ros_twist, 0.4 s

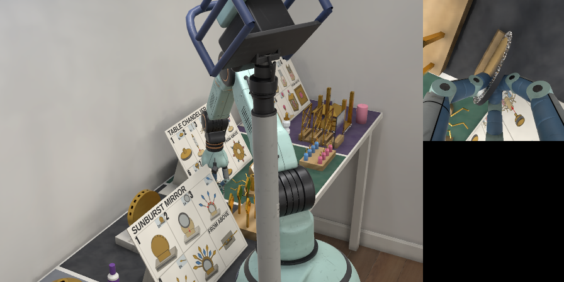R 388 -327 108, -1 1 -100, 100 0 -1, 2, tips 0 -13 146, 7 5 144, -4 5 145. Base. Camera -514 1253 1153, 45 -78 -43, -87 -50 -1

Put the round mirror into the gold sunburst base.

twist: {linear: {x: 0.000, y: 0.000, z: 0.034}, angular: {x: 0.00, y: 0.00, z: 0.00}}
gripper: {position: 0.032}
thumb: {thumb_x: 0.000, thumb_y: 0.018, thumb_z: -0.016}
index: {index_x: -0.015, index_y: -0.010, index_z: -0.023}
middle: {middle_x: 0.016, middle_y: -0.011, middle_z: -0.026}
cmd_vel: {linear: {x: 0.000, y: 0.000}, angular: {z: 0.000}}
